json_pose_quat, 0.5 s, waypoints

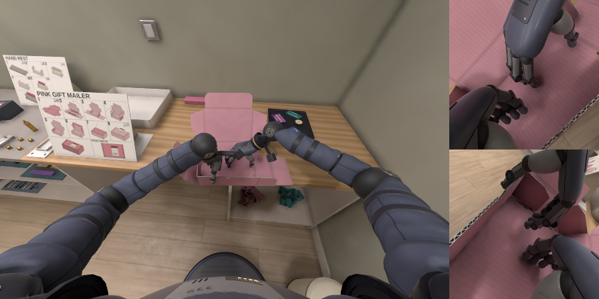R 524 -70 816, 2 2 -100, 1 100 2, 84, tips 15 -4 124, 21 96 125, 5 95 125, -12 97 122, -28 97 106. L 458 35 847, -27 6 -96, -94 17 28, 65, tips 15 -6 124, 21 -86 126, 4 -87 125, -13 -87 122, -27 -89 109. Base. Head 0 49. Camera 125 -1 1375, 66 0 -75, 0 -100 0
{"right": {"position": [0.524, -0.070, 0.816], "rotation": [0.008, 0.005, 1.000, 0.008], "gripper": 0.084, "thumb": [0.015, -0.004, 0.124], "index": [0.021, 0.096, 0.125], "middle": [0.005, 0.095, 0.125], "ring": [-0.012, 0.097, 0.122], "little": [-0.028, 0.097, 0.106]}, "left": {"position": [0.458, 0.035, 0.847], "rotation": [0.088, 0.634, -0.760, -0.111], "gripper": 0.065, "thumb": [0.015, -0.006, 0.124], "index": [0.021, -0.086, 0.126], "middle": [0.004, -0.087, 0.125], "ring": [-0.013, -0.087, 0.122], "little": [-0.027, -0.089, 0.109]}, "base": [0.000, 0.000, 0.000], "head": [-0.001, 0.849]}

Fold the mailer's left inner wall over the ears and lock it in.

{"right": {"position": [0.526, -0.070, 0.815], "gripper": 0.082, "thumb": [0.016, 0.001, 0.125], "middle": [0.003, 0.100, 0.126], "little": [-0.028, 0.098, 0.106]}, "left": {"position": [0.460, 0.035, 0.846], "rotation": [0.089, 0.634, -0.760, -0.111], "gripper": 0.064, "thumb": [0.015, -0.008, 0.125], "index": [0.021, -0.086, 0.125]}}
